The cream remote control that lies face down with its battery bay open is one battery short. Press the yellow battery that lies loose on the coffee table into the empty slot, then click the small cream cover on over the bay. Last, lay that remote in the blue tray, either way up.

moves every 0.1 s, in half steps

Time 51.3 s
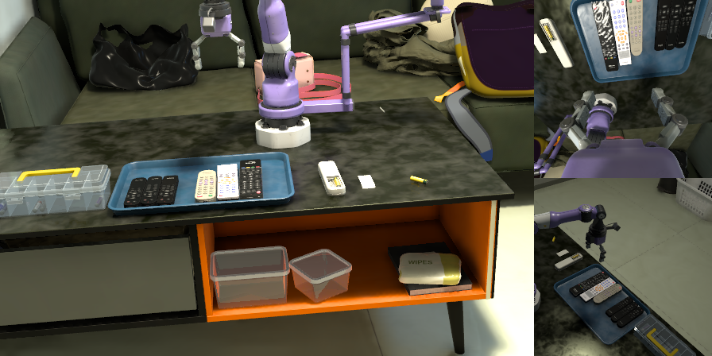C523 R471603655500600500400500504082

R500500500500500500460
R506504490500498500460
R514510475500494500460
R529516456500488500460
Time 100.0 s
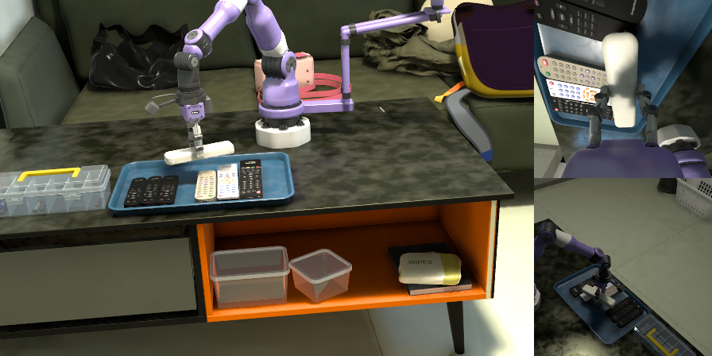C523 R451651657501600500471500596040

R425508560501546502500
R433518558501542502500
R455544540501528502500
R480564519501514502500
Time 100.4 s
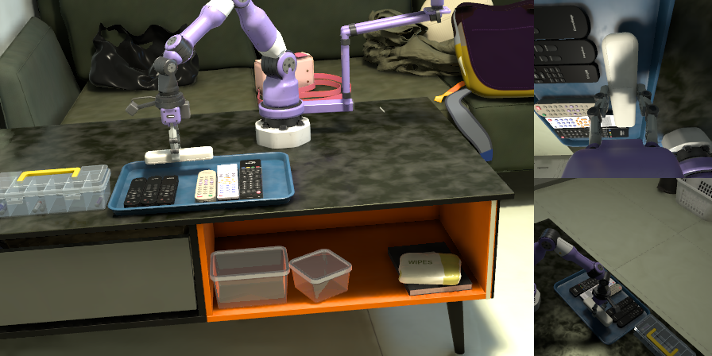C523 R439658668500600500496500600040

R495556507
R500536504
R501520502
R500512500
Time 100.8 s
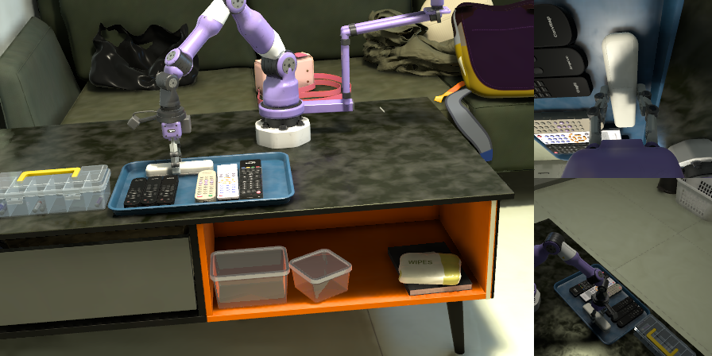C523 R439665668500600500497500600040

hold
hold
R500500500500500500511
hold
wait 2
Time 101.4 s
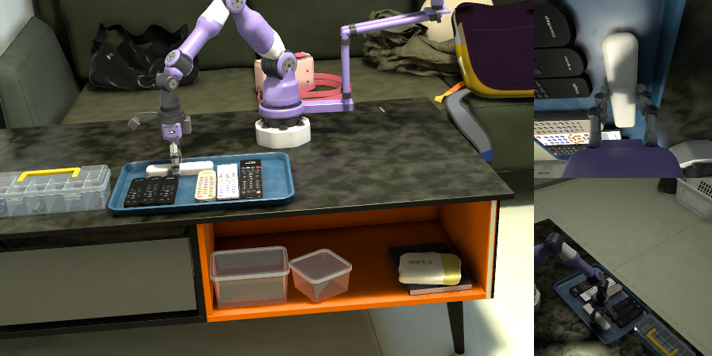C523 R439665668500600500497500600043

hold
R500498500
hold
R500500500
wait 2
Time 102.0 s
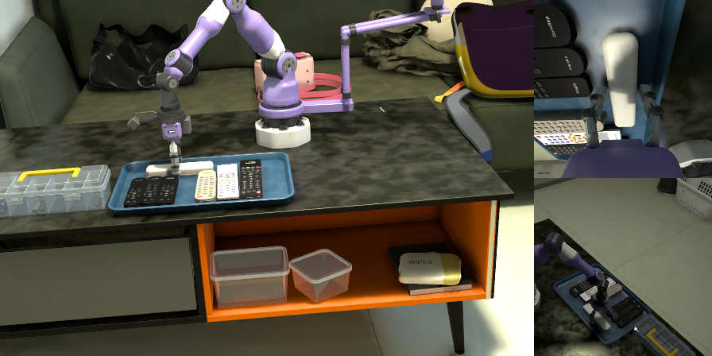C523 R439665668500600500497500600051

R500484500
R499466498
R499444498
R497426499
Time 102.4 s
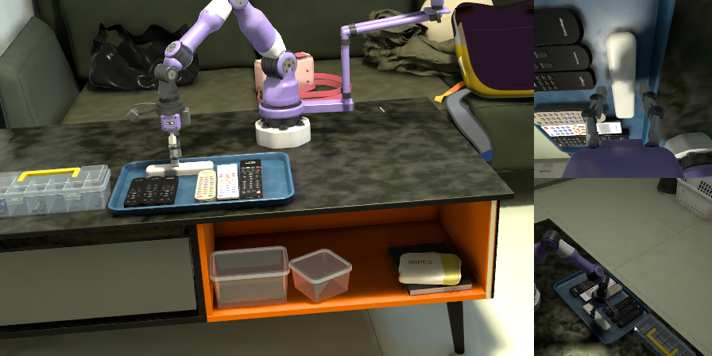C523 R439658668500600500497500600051

R497416499
R500414500
R503428501
R503448501
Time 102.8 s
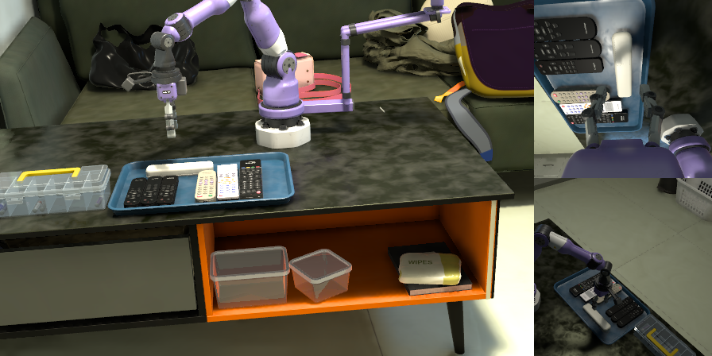C523 R439640668500600500497500600051

R501474502
hold
R500500500
hold
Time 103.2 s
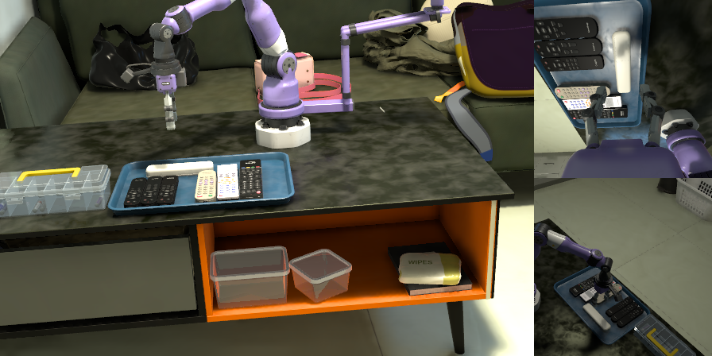C523 R439636668500600500497500600051

hold
hold
hold
hold
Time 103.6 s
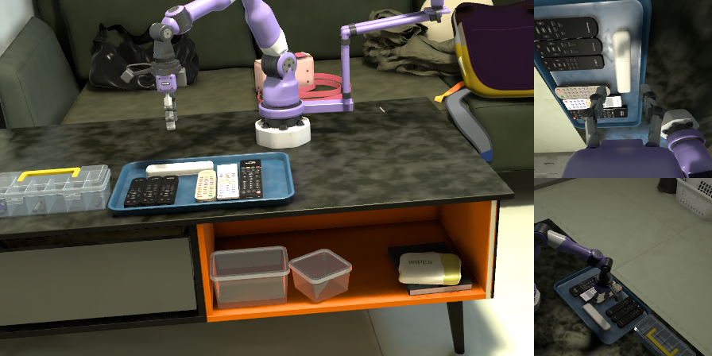C523 R439636668500600500497500600051

hold
hold
hold
hold
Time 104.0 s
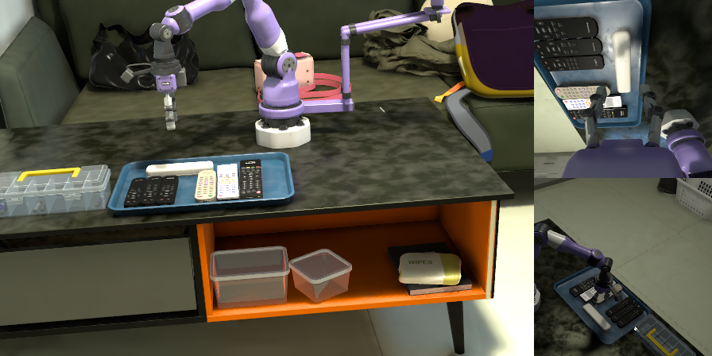C523 R439636668500600500497500600051

done
